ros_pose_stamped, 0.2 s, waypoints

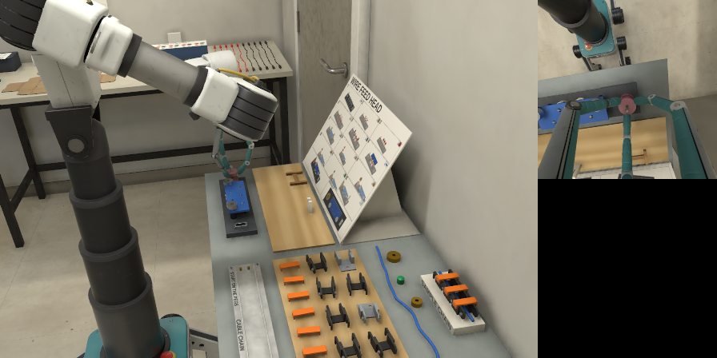R 330 154 54, 0 0 -100, 64 77 0, 27, tips 0 -20 199, 18 10 198, -18 9 199. Camera 279 -1098 715, 11 87 -49, 99 -15 -5
pose: {position: {x: 0.3301, y: 0.1543, z: 0.0541}, orientation: {x: 0.340, y: 0.941, z: 0.001, w: 0.002}}
gripper: {position: 0.0272}
thumb: {thumb_x: 0.0000, thumb_y: -0.0197, thumb_z: 0.1988}
index: {index_x: 0.0177, index_y: 0.0097, index_z: 0.1984}
middle: {middle_x: -0.0178, middle_y: 0.0095, middle_z: 0.1987}

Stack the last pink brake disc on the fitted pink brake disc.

pose: {position: {x: 0.3302, y: 0.1551, z: 0.0473}, orientation: {x: 0.340, y: 0.941, z: 0.001, w: 0.001}}
gripper: {position: 0.0125}
thumb: {thumb_x: 0.0000, thumb_y: -0.0064, thumb_z: 0.1947}
index: {index_x: 0.0030, index_y: -0.0005, index_z: 0.1930}
middle: {middle_x: -0.0026, middle_y: -0.0005, middle_z: 0.1929}
